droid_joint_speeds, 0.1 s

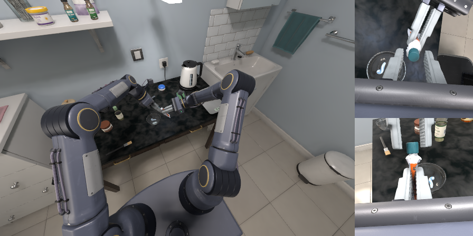R joints 27 45 6 90 53 65 46, 535 -170 133, 22 92 -33, 97 -23 0, 7. L joints -28 59 -6 58 21 67 114, 544 -135 173, -14 -52 -84, -98 -5 19, 32. Torso joints 458. Camera 42 -34 705, 56 -26 -79, -43 -90 0

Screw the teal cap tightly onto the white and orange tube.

[0.00, 0.00, 0.00, 0.00, 0.00, 0.00, 0.00, 0.93, -0.13, 0.04, -0.36, -0.03, 0.41, 0.12, 1.92, 0.71, 0.000]
